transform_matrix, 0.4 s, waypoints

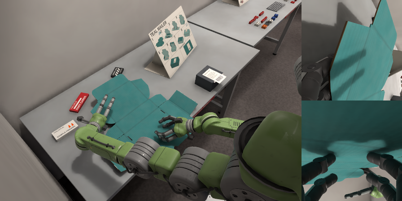R 499 -4 31, 78 36 -52, -42 91 0, 46, tips 18 -31 146, 18 31 146, -18 31 147, -18 -32 147. L 761 133 52, 54 -69 -48, 0 -57 82, 94, tips 19 103 129, 18 -8 147, -18 -10 148, -18 104 128. Base. Camera 103 462 893, 48 -48 -73, -73 -68 -2
right matrix: -0.475 -0.416 0.775 0.499 -0.215 0.909 0.356 -0.004 -0.853 0.002 -0.522 0.031; gripper: 0.046; thumb: 0.018 -0.031 0.146; index: 0.018 0.031 0.146; middle: -0.018 0.031 0.147; ring: -0.018 -0.032 0.147
left matrix: 0.844 0.004 0.537 0.761 0.443 -0.568 -0.693 0.133 0.302 0.823 -0.481 0.052; gripper: 0.094; thumb: 0.019 0.103 0.129; index: 0.018 -0.008 0.147; middle: -0.018 -0.010 0.148; ring: -0.018 0.104 0.128
base: 0.000 0.000 0.000

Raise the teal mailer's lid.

right matrix: -0.484 -0.416 0.769 0.498 -0.217 0.909 0.355 -0.003 -0.847 0.005 -0.531 0.022; thumb: 0.018 -0.031 0.147; ring: -0.018 -0.031 0.147
left matrix: 0.810 -0.340 0.478 0.740 0.184 -0.626 -0.758 0.126 0.557 0.702 -0.444 0.082; index: 0.018 -0.008 0.145; middle: -0.018 -0.003 0.143
